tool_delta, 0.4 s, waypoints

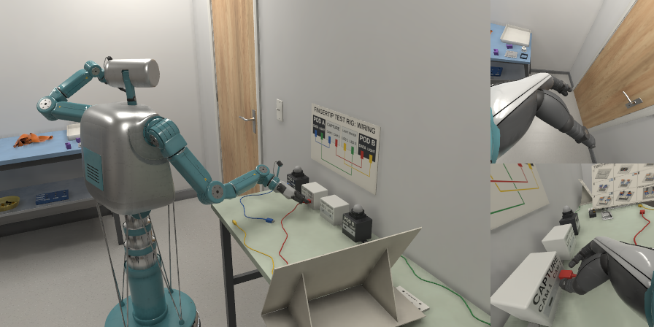R 227 798 1668, 79 57 23, 26 4 -97, 17, tips 15 24 124, 15 70 126, 6 44 73. L -628 365 2203, 84 52 13, 34 -33 -88, 96, tips 15 12 123, 21 -106 124, 4 -106 125. Base. Camera 849, -2 35 94, 100 4 0

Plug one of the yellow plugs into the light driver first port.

R498510448516500490499t501500500i500499500m500500502 L500500500 B500500500
